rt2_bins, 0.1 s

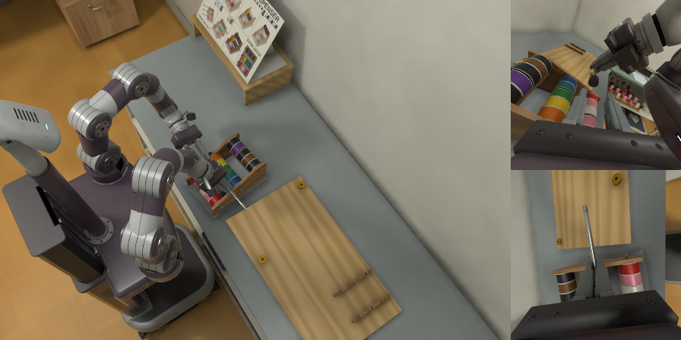R 361 -73 178, 42 -31 -85, -91 -10 -41, 7. L 342 62 179, 4 -97 -24, -96 -11 27, 34. Base. Camera 86 -603 1548, 26 35 -90, 83 -55 2

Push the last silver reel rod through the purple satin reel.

0 127 130 129 128 128 128 255 128 128 128 128 128 128 163 128 128 128
